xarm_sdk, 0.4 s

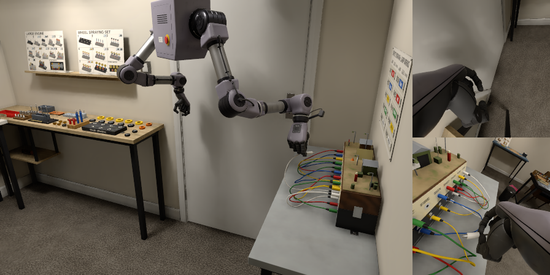R 302 -539 125, 23 -8 -97, -86 -48 -16, 0, tips 14 38 107, 21 51 110, 5 45 63, -12 43 56, -28 40 51. L 89 279 137, -48 3 -88, -88 2 48, 11, tips 15 -28 108, 22 -64 110, 5 -44 74, -11 -40 66, -27 -38 59. Base. Camera -604 -1338 646, 45 82 -35, 87 -49 -3
right.set_servo_cartesian([301.8, -538.7, 124.8, -170.4, -10.2, -62.6])
right.set_gripper_position(0)
right.move_thumb(13.8, 37.8, 107.3)
right.move_index(21.2, 51.2, 109.7)
right.move_middle(5.0, 44.8, 62.9)
right.move_ring(-11.8, 42.8, 55.7)
right.move_little(-27.7, 39.8, 50.7)
left.set_servo_cartesian([88.8, 279.2, 137.2, 151.1, 0.8, -91.7])
left.set_gripper_position(94)
left.move_thumb(15.4, -28.5, 108.5)
left.move_index(22.5, -64.3, 109.7)
left.move_middle(5.0, -43.8, 74.0)
left.move_ring(-11.3, -39.8, 65.9)
left.move_little(-27.0, -37.6, 59.3)
base.move(0.0, 0.0, 0.0)

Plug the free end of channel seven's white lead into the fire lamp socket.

right.set_servo_cartesian([304.0, -589.2, 110.2, -171.4, -6.9, -81.3])
right.set_gripper_position(5)
right.move_thumb(16.4, 46.4, 103.5)
right.move_index(20.3, 42.8, 104.3)
right.move_middle(5.0, 44.6, 63.5)
right.move_ring(-11.7, 42.9, 55.6)
right.move_little(-27.2, 39.0, 51.4)
left.set_servo_cartesian([88.7, 279.6, 137.0, 151.1, 0.9, -91.7])
left.set_gripper_position(95)
left.move_thumb(14.7, -28.2, 108.1)
left.move_index(22.6, -64.1, 109.7)
left.move_middle(5.0, -43.7, 73.4)
left.move_ring(-11.5, -40.4, 65.2)
left.move_little(-27.2, -37.9, 59.2)
base.move(0.1, -0.1, 0.0)
